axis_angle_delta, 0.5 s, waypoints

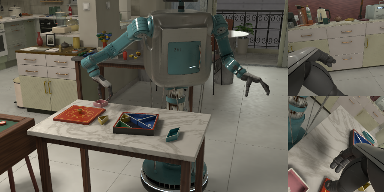R 99 -473 77, -7 -8 -99, 64 76 -11, 29, tips 15 25 124, 24 68 126, 7 69 125. L 350 358 107, 61 -10 -78, -31 -94 -13, 96, tips 15 12 123, 21 -106 124, 4 -106 125. Base. Camera 1835 -655 668, -92 22 -32, 24 97 -1

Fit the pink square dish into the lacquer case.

right position: -5.7 0.6 -0.3; rotation: -0.08 0.04 -1.00 8.1; gripper: 2.9; thumb: 0.0 0.0 0.0; index: 0.0 0.0 0.0; middle: 0.0 0.0 0.0
left position: 0.0 0.0 0.0
